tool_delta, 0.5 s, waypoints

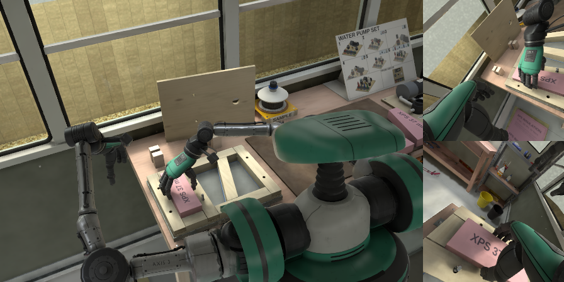R -147 884 902, 0 100 -1, -92 0 -40, 68, tips 15 7 124, 21 89 125, 4 90 125, -12 90 122, -27 86 109. L -315 727 841, 0 100 -4, -11 -4 -99, 80, tips 15 1 125, 21 -94 125, 4 -94 126, -13 -95 121, -28 -95 107. Base. Camera 950, -3 60 80, 100 6 0

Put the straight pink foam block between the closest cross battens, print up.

R500500509499501499498t500499500i500501500m500501500r500501500 L500500500500500500501t500501500i500500500m500500500l500499500 B500500500
